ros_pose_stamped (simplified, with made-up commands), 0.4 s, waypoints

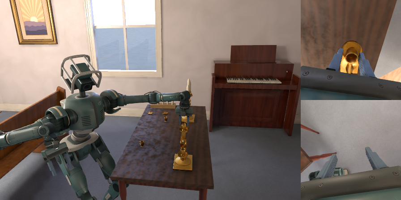R 376 -388 230, 41 -1 -91, 1 -100 1, 73. L 548 436 204, 0 0 -100, 93 36 0, 39. Base. Camera 1350 -834 930, -62 71 -34, 76 65 -3
right_pose: {position: {x: 0.3757, y: -0.3878, z: 0.2295}, orientation: {x: 0.977, y: 0.007, z: 0.211, w: 0.005}}
right_gripper: {position: 0.0730}
left_pose: {position: {x: 0.5484, y: 0.4363, z: 0.2042}, orientation: {x: -0.565, y: -0.825, z: -0.001, w: 0.003}}
left_gripper: {position: 0.0389}
base: {forward: 0.0000, left: 0.0000, turn_left: 0.000}

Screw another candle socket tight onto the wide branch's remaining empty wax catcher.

right_pose: {position: {x: 0.3757, y: -0.3879, z: 0.2295}, orientation: {x: 0.977, y: 0.007, z: 0.211, w: 0.005}}
left_pose: {position: {x: 0.5484, y: 0.4368, z: 0.2047}, orientation: {x: -0.471, y: -0.882, z: 0.000, w: 0.001}}
base: {forward: 0.0001, left: 0.0001, turn_left: 0.000}
